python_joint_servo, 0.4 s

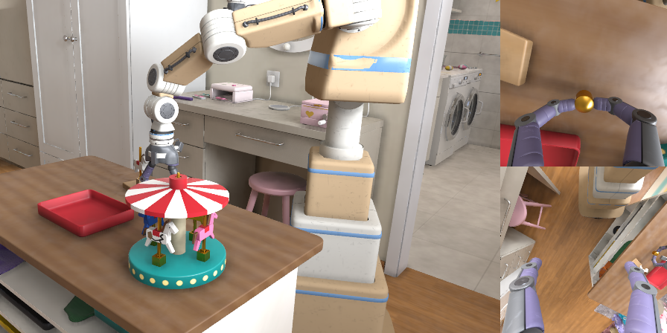R joints 127 23 -103 105 -84 33 80, 364 -187 1093, 0 0 -100, 0 100 0, 126, tips 0 -74 146, 0 74 147. L joints 78 11 -124 48 -54 13 119, 466 249 734, -1 1 -100, -96 28 1, 21, tips 0 20 130, 0 -18 130. Torso joints 519. Base. Camera 113 1317 1177, 11 -95 -30, -99 -13 5
right.servo_j([2.224, 0.400, -1.793, 1.831, -1.457, 0.569, 1.398])
right.gripper.move(0.126)
right.move_thumb(0.000, -0.074, 0.146)
right.move_index(0.000, 0.074, 0.147)
left.servo_j([1.355, 0.187, -2.167, 0.832, -0.937, 0.225, 2.079])
left.gripper.move(0.021)
left.move_thumb(0.000, 0.020, 0.130)
left.move_index(0.000, -0.018, 0.130)
torso.move(0.519)
base.move(0.000, 0.000, 0.000)

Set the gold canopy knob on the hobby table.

right.servo_j([2.223, 0.400, -1.794, 1.830, -1.457, 0.569, 1.397])
left.servo_j([1.294, 0.134, -2.195, 0.707, -0.897, 0.261, 2.042])
left.gripper.move(0.006)
left.move_thumb(0.000, 0.013, 0.127)
left.move_index(0.000, -0.005, 0.123)
